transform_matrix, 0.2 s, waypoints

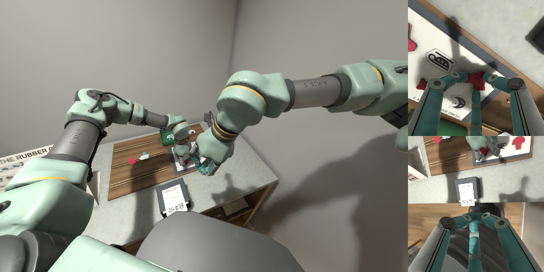R 335 97 290, -1 32 -95, 4 -95 -32, 0, tips 0 -9 147, 4 3 146, -8 1 146. L 514 256 33, 0 0 -100, -97 -23 0, 35, tips 0 24 147, 22 -14 147, -24 -13 147. Base. Camera 107 25 628, 71 21 -67, 28 -96 0
right matrix: 0.999 0.035 -0.007 0.335 0.036 -0.945 0.324 0.097 0.005 -0.324 -0.946 0.290; gripper: 0.000; thumb: 0.000 -0.009 0.147; index: 0.004 0.003 0.146; middle: -0.008 0.001 0.146
left matrix: 0.229 -0.973 0.001 0.514 -0.973 -0.229 0.000 0.256 0.000 -0.001 -1.000 0.033; gripper: 0.035; thumb: 0.000 0.024 0.147; index: 0.022 -0.014 0.147; middle: -0.024 -0.013 0.147
base: 0.000 0.000 0.000

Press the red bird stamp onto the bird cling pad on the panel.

right matrix: 0.999 0.035 -0.007 0.335 0.036 -0.945 0.324 0.097 0.004 -0.324 -0.946 0.290; thumb: 0.000 -0.005 0.144; index: 0.003 0.000 0.144; middle: -0.003 0.000 0.144
left matrix: 0.229 -0.973 0.000 0.513 -0.973 -0.229 0.001 0.255 -0.001 0.000 -1.000 0.027; gripper: 0.021; thumb: 0.000 0.013 0.143; index: 0.009 -0.006 0.142; middle: -0.010 -0.006 0.142
